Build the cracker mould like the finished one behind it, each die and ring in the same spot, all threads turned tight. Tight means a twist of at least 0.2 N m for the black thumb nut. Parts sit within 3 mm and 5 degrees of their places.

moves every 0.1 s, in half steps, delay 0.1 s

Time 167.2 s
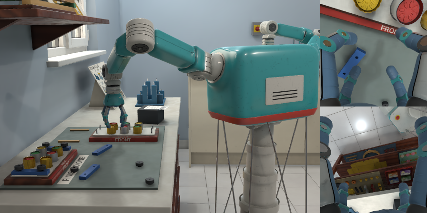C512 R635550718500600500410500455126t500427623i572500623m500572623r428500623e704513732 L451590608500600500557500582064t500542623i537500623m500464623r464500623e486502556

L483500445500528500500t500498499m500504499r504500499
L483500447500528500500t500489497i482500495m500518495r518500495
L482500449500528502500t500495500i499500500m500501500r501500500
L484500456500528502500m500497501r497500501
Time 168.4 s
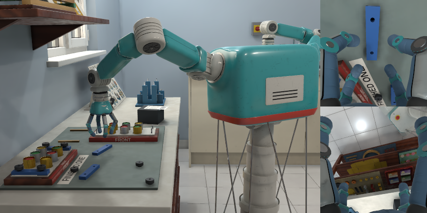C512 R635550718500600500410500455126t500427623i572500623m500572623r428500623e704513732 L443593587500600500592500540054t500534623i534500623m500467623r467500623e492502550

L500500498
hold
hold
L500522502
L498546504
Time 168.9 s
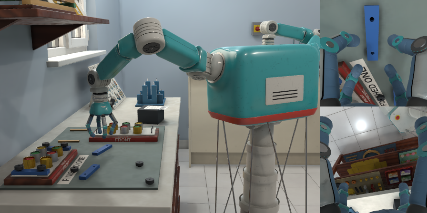C512 R635550718500600500410500455126t500427623i572500623m500572623r428500623e704513732 L443594587500600500592500539054t500534623i534500623m500467623r467500623e491502551

L498556502
L498552500
L500538498
L500526500
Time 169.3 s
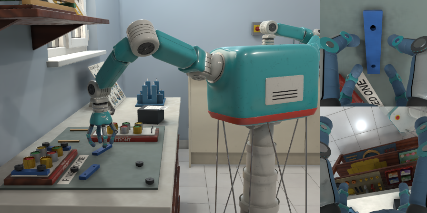C512 R635550718500600500410500455126t500427623i572500623m500572623r428500623e704513732 L443606588500600500592500539054t500534623i534500623m500467623r467500623e485504555

L500512500
hold
hold
Lt500496500i496500500m500504500r504500500
Lt500489500i488500500m500512500r512500500
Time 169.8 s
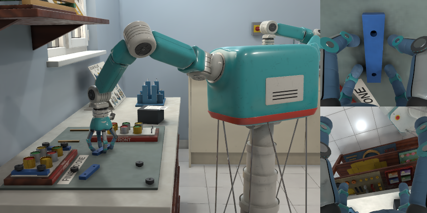C512 R635550718500600500410500455126t500427623i572500623m500572623r428500623e704513732 L443608588500600500592500539053t500533623i533500623m500467623r467500623e484505556

Lt500489500
Lt500498500i498500500m500502500r502500500
Lt500495498i492500497m500508497r508500497
Lt500490496i485500493m500515493r515500493
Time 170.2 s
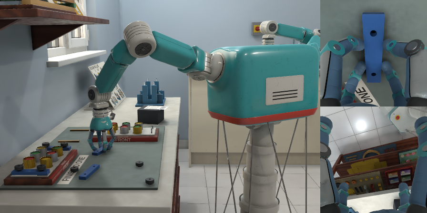C512 R635550718500600500410500455126t500427623i572500623m500572623r428500623e704513732 L443608588500600500592500539038t500526623i526500623m500475623r474500623e484505556

Lt500487494i480500491m500520491r520500491
Lt500488495i483500492m500518492r518500492
Li484500493m500517493
L502494500
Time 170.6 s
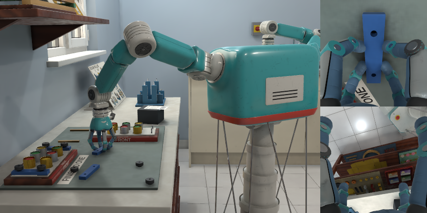C512 R635550718500600500410500455126t500427623i572500623m500572623r428500623e704513732 L443608588500600500592500539032t500523622i522500622m500478622r477500622e484505556

L502488500
L500470498e516498484
L500450502e525496477
L495426524e522494483
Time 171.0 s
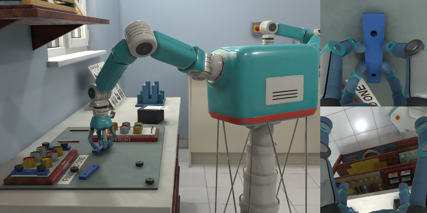C512 R635550718500600500410500455126t500427623i572500623m500572623r428500623e704513732 L443603588500600500592500539032t500523622i522500622m500478622r477500622e488504553

L487416551
L477438588500494500500
L471474617500488500500
L467492631500480500500
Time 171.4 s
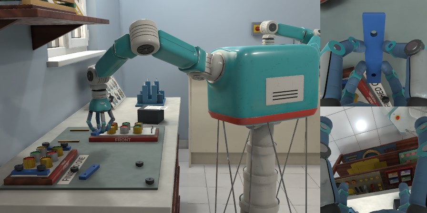C512 R635550718500600500410500455126t500427623i572500623m500572623r428500623e704513732 L439591602500600500591500542032t500523622i522500622m500478622r477500622e483504558

L467498629500472500500
L471500617500468500500
L477504598502468500500
L483510568502476500500
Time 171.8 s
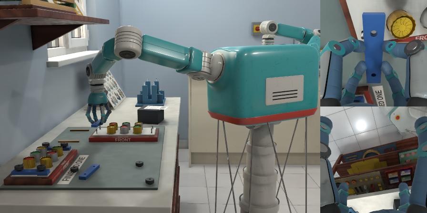C512 R635550718500600500410500455126t500427623i572500623m500572623r428500623e704513732 L433591628500600499580500560032t500523622i522500622m500478622r477500622e470509576

L491512541500484500500
L496508518500492500500
hold
hold
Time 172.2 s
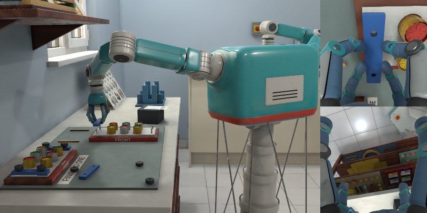C512 R635550718500600500410500455126t500427623i572500623m500572623r428500623e704513732 L431593636500600500574500568032t500523622i522500622m500478622r477500622e467512581

hold
hold
L498510498500498500500
L499524496
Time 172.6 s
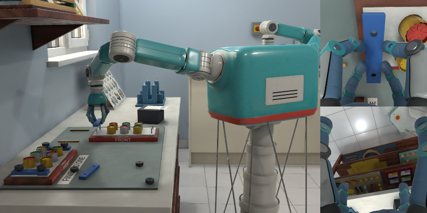C512 R635550718500600500410500455126t500427623i572500623m500572623r428500623e704513732 L431594636500600500573500568032t500523622i522500622m500478622r477500622e467512581

L501532496500498500500
L501530496
L500522498
L500516498
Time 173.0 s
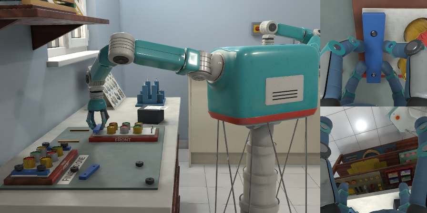C512 R635550718500600500410500455126t500427623i572500623m500572623r428500623e704513732 L430601635500600500573500569032t500523622i522500622m500478622r477500622e466513583

hold
L502500500
hold
L500498500
Lt500492497i488500496m499513495r513500495
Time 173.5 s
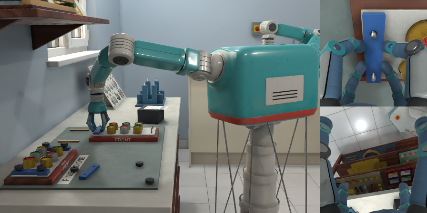C512 R635550718500600500410500455126t500427623i572500623m500572623r428500623e704513732 L430602636500600500573500569033t500524622i523500622m500477623r476500623e466514583

Lt500497499i496500499m500505499r505500499
Lt500501500i501500500m500499500r499500500
Lt500502500i502500500m500498500r498500500
Lt500503500i503500500m500497500r497500500
Lt500503500
Li502500500m500498500r498500500
hold
L500494498i502500500m500498500r498500500
L496472499t500501500i502500500m500497500r498500500
L485448504502502500500t500502500i503500500r498500500
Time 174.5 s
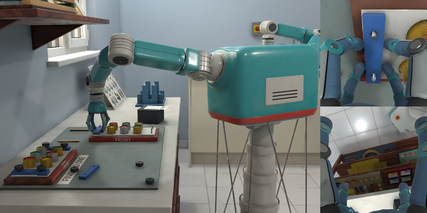C512 R635550718500600500410500455126t500427623i572500623m500572623r428500623e704513732 L430600636500600500573500569042t500528622i528500622m500472623r472500623e466513582

L452442514500514500500t500502501i502500501e495492522
L415452521500532500500r499500501
L399472529500558500500
L404490526500574502500r499500500
